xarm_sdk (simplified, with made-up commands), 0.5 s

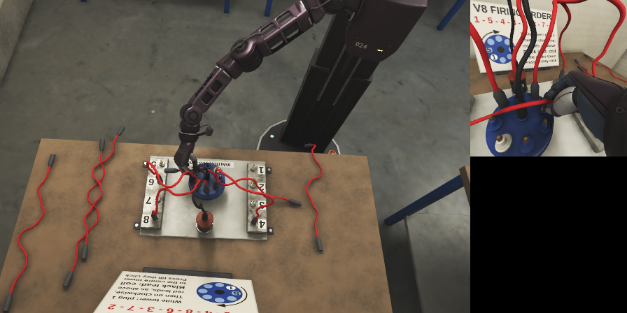R 582 -439 960, 27 50 -82, 90 -43 3, 0, tips 9 31 105, 17 38 103, 4 38 102, -8 33 56, -18 33 50. Base. Camera 1027 -262 2069, -44 -5 -90, -27 96 8
arm.set_servo_cartesian([582.3, -439.1, 960.3, 177.6, -34.4, 65.9])
arm.set_gripper_position(0)
arm.move_thumb(9.3, 30.6, 104.9)
arm.move_index(17.1, 38.0, 102.9)
arm.move_middle(4.0, 38.5, 101.9)
arm.move_ring(-8.3, 33.4, 55.7)
arm.move_little(-17.8, 33.0, 49.9)
base.move(0.0, 0.0, 0.0)

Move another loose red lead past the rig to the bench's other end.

arm.set_servo_cartesian([581.9, -440.4, 960.2, 177.8, -34.5, 66.0])
arm.set_gripper_position(321)
arm.move_thumb(12.3, 21.6, 103.9)
arm.move_index(21.9, 65.7, 104.2)
arm.move_middle(7.2, 67.7, 105.2)
arm.move_little(-17.6, 33.1, 50.1)
base.move(0.0, 0.2, 0.1)
